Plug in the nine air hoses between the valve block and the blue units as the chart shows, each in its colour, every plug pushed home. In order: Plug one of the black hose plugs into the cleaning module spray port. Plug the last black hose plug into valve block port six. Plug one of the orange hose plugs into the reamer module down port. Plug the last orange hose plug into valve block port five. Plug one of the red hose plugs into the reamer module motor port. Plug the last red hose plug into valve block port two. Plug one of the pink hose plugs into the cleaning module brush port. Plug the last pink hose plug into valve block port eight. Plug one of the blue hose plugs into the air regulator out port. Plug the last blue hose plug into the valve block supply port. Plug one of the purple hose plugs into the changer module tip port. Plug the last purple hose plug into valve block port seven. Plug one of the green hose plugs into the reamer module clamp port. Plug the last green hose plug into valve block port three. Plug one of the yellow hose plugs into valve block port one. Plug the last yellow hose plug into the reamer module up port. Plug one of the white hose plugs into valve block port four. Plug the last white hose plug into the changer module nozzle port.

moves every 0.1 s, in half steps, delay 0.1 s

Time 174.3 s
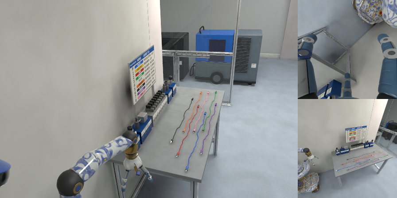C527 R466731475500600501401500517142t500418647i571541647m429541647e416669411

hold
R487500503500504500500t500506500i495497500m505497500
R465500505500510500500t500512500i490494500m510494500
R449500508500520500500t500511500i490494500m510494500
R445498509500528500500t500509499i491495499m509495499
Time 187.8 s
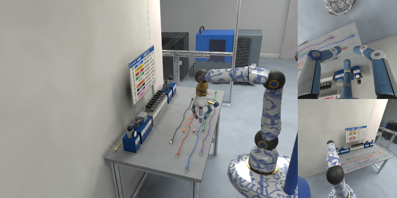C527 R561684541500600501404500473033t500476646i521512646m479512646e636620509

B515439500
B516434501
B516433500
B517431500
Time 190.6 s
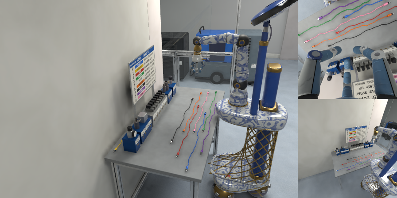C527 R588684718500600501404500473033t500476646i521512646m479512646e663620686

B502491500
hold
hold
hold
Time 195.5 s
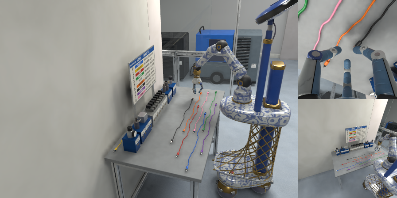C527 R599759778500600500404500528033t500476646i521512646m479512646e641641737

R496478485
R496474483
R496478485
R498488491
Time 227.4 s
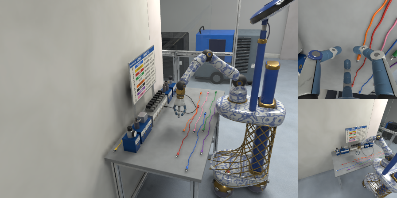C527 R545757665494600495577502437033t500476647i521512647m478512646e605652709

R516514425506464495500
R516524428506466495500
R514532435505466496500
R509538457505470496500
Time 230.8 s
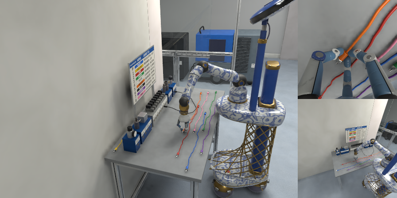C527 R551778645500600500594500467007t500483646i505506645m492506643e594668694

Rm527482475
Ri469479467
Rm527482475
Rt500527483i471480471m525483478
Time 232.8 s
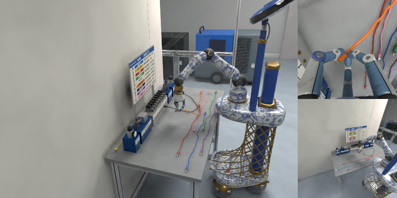C527 R545751683500600500548500412006t500484645i504506645m493506642e609648714

R499496527500512500500
R500500510502504499500
hold
hold
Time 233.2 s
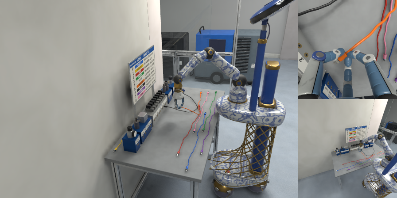C527 R545750689500600500542500409006t500484645i504506645m493506642e610647715

hold
B500504500
B500511500
B500519500
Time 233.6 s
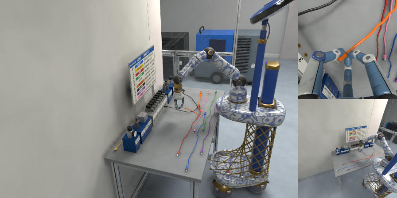C527 R544750687500600500542500409006t500484645i504506645m493506642e609647713

B500526500
B500533500
B500539500
B500544501
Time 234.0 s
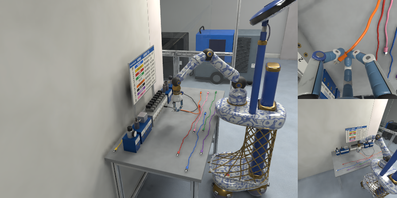C527 R539750674500600500542500409006t500484645i504506645m493506642e604647701

B501548501
B501551500
B500552500
B500553500
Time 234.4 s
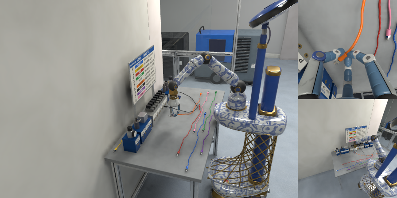C527 R531750655500600500542500409006t500484645i504506645m493506642e596647681

R500498497 B500551501
B501549500
B501545500
B500540500
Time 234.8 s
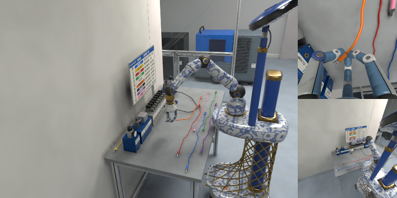C527 R523750635500600500542500409006t500484645i504506645m493506642e588647662

B500535500
B500527500
B500520500
B500512500
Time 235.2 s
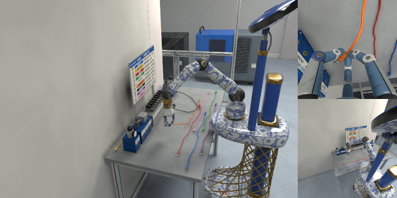C527 R519750624500600500542500409006t500484645i504506645m493506642e584647651

hold
hold
hold
hold
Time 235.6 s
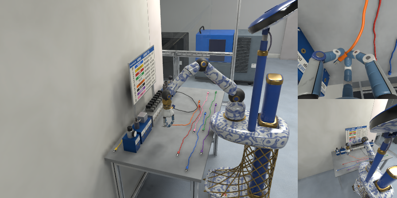C527 R518750623500600500542500409006t500484645i504506645m493506642e583647650

hold
R481508508500508500500
R461518516500516500500
R450526520500524500500
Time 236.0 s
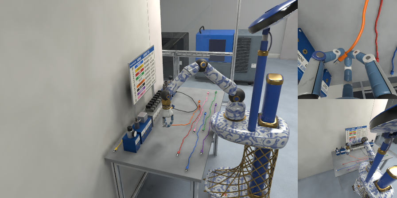C527 R514752625501600500537500407006t500484645i504506645m493506642e580650650

R448526522500532503500t500523487i476482477m520486484
R447528520500536503500
R448534522501536502500t500526485i473481473m523485481
R451540519501536502500t500528482i470479469m526483477
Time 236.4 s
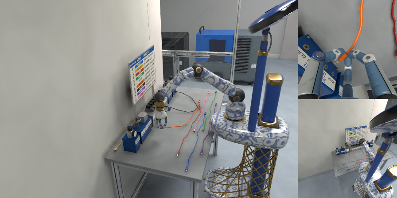C527 R503758629500600500513500401005t500484645i504505645m493506642e573660649

R456540518501536504500t500530481i469479467m527482475
R463538515501532504500
R470532511501526502500
R482520507501516502500t500527483i471480470m525483478
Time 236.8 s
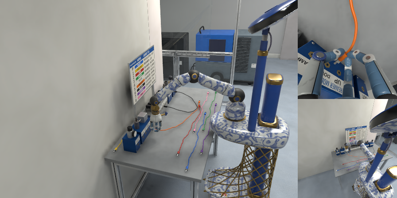C527 R495766633499600500490500401005t500484645i504505645m493507642e568670647

Rt500522487i476483478m519486485
R501498502t500521488i477483479m518487486
hold
hold
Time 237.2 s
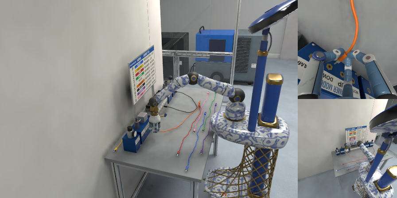C527 R494767633499600501488501401006t500484645i504506645m493507642e567670646

hold
hold
R491500505500502500500
R485500510
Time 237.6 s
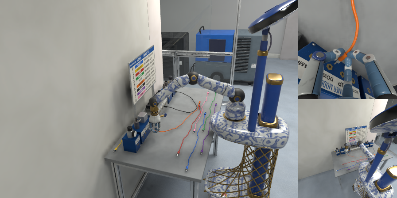C527 R494767633499600501487501401006t500484645i504506645m493507642e567671646

R482500510
R485500507501502502500
R487500506
R488500504500500503500
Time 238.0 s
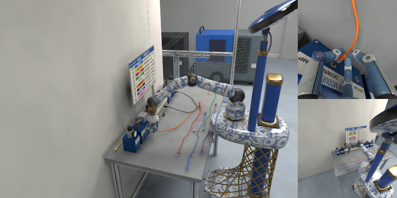C527 R490768635498600501486501401006t500484645i504506645m493507642e566674646

R493500504502500509500
R496500501506500513500
Rt500524486i474481475m521485483
Rt500527484i471480471m524483479
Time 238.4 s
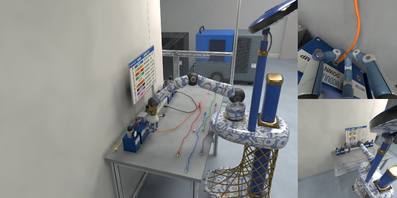C527 R489768635492600504486502401006t500484645i504506645m493507642e567671646

Rt500530481i468478467m527482475
hold
hold
hold
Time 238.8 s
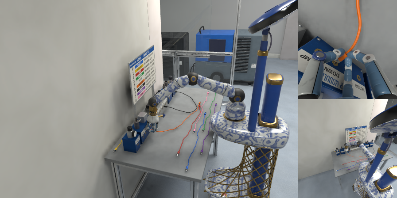C527 R489768635492600504486502401005t500484645i504506645m493507642e567671646

hold
R500500500
R503502500
hold
R502502499t500525485i473481474m522484481
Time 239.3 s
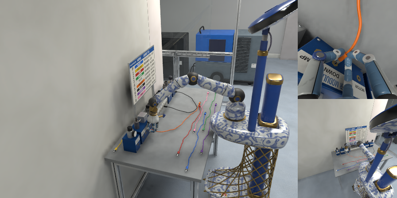C527 R490768635492600504486502401005t500485645i504506645m493507642e567671646

R497502500t500521488i477483479m518487486
R496500501
R496498501t500523487i475482477m520486484
Rt500526485i472480473m523484481
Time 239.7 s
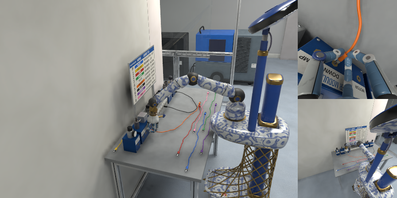C527 R489768635492600504486502401006t500484645i504506645m493507642e567671646

Rt500528482i469479468m526482477
Rt500530481i468478466m527482475
R496498501500500503500
R497496500506500513500
R500494500510500525500
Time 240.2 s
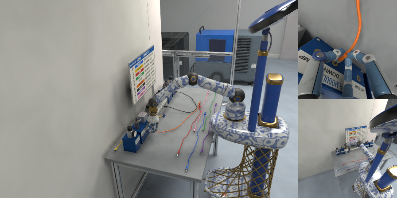C527 R489768635490599504486502401005t500485645i504506645m493507642e568669645

R500492500510502528500
R498494501508502522500
R491496505501502504500
R485496507494500487500
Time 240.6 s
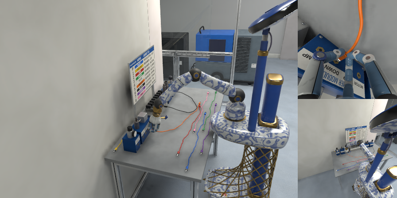C527 R489767635475596510484506401004t500485645i503505644m495508642e570663642

R482496510494500487500
R479498509
R476498509
R473498511
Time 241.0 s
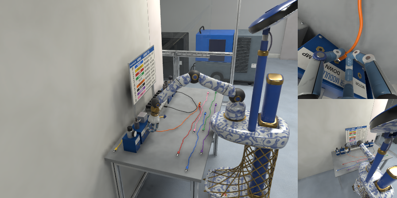C527 R488767635483598507484504401004t500485645i503506644m496508642e568668644

R473498511
R476498509
R482500507
R491500505
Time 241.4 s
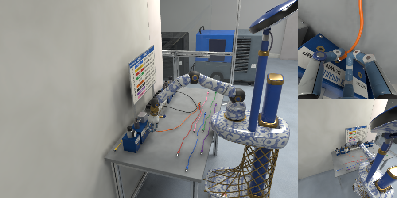C527 R488767635483598507484504401004t500485645i504506644m497508642e568668644

R495500504
R497500503
R497498503
hold
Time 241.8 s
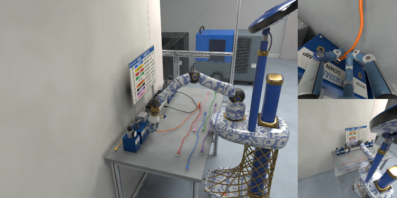C527 R488767636482598507484505401004t500485645i503505644m496508642e569666644

hold
R494498505
R492498509
R486498511
R482498512
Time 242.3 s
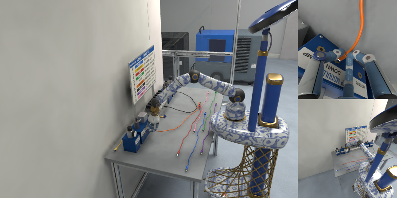C527 R488767636482598507484504401004t500485645i503505644m497508642e569667645

R477498513
R479500512
hold
R482500507
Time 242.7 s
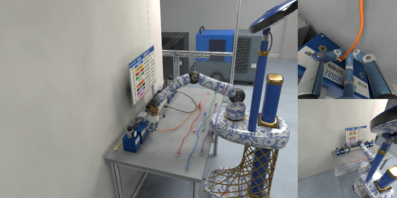C527 R487767637483598507484504401004t500485645i504506644m497508642e568668645

R490500503
R498500501
R503500500
R504500499
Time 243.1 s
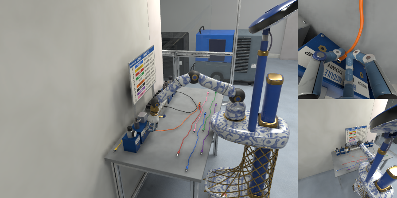C527 R487767636482598507484504401004t500485645i503505644m497508642e569667645

hold
hold
hold
R502498499
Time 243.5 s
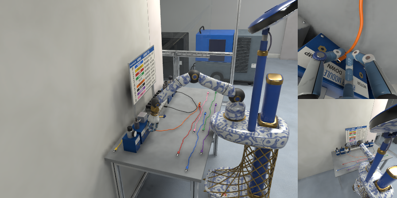C527 R488767636482598507484505401003t500485645i502504644m497508642e569666645

hold
Rt500526483i473483473m522483479
R500500500t500515492i487492488m509491492
Rt500500499i507503500m493500502
Rt500495501i514508502m486504505
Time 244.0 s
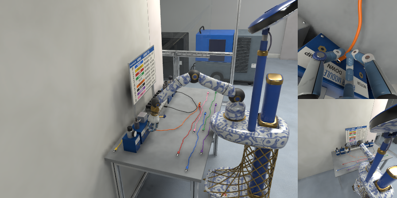C527 R488767636482598507484505401004t500485645i504503644m497510641e569666645

Rt500494501i516507503
Rt500496501i517505503m488501504
hold
Rt500500501i501500500m494498501
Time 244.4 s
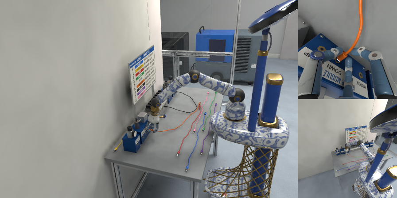C527 R488767636482598507484505401026t500479647i520511646m485512646e569666644

Rt500501500i497499500m495498501
Rm495499501
R497498503i498499500m495499501
hold
